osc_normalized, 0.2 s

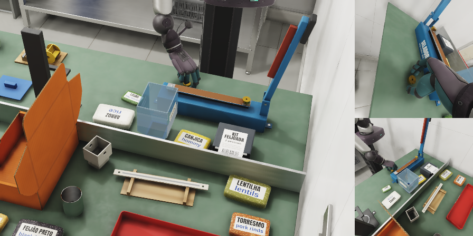R 452 -167 840, 2 1 -100, 71 71 2, 39, tips 15 20 124, 24 74 125, 6 74 126, -10 40 66, -21 40 59. Base. Camera 1843 -239 2055, -70 2 -71, -1 100 4

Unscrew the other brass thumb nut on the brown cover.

[0.002, 0.005, 0.242, -0.060, -0.151, 0.001, 0.17, 0.000, 0.000, 0.000, 0.000, 0.000, 0.000, 0.000, 0.000, 0.000, 0.000, 0.000, 0.000, 0.000, 0.000, 0.000, 0.000, 0.000, 0.000]
